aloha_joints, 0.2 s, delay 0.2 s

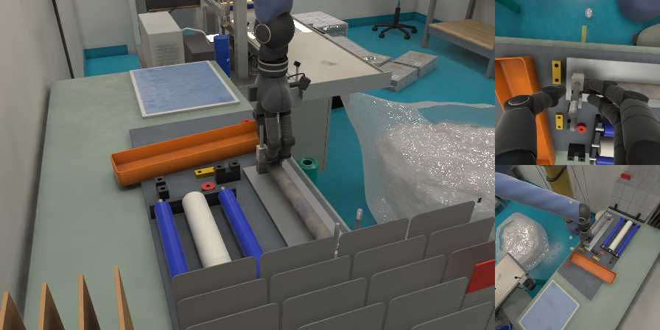R joints 94 78 -120 102 -65 -8 32, 576 -665 947, 0 -5 -100, 17 98 -5, 39, tips 0 -32 176, 15 30 178, -15 29 178. Torso joints 905. Base. Camera 1008 55 1442, -39 -74 -54, -88 47 -2
[1.636, 1.364, -2.100, 1.782, -1.132, -0.134, 0.566, 0.26, 0.000, -0.032, 0.176, 0.015, 0.030, 0.178, -0.015, 0.029, 0.178, 0.905, 0.000, 0.000, 0.000]

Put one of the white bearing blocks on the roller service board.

[1.631, 1.356, -2.102, 1.777, -1.133, -0.138, 0.570, 0.14, 0.000, -0.021, 0.176, 0.015, 0.018, 0.178, -0.015, 0.017, 0.178, 0.905, 0.000, 0.000, 0.000]
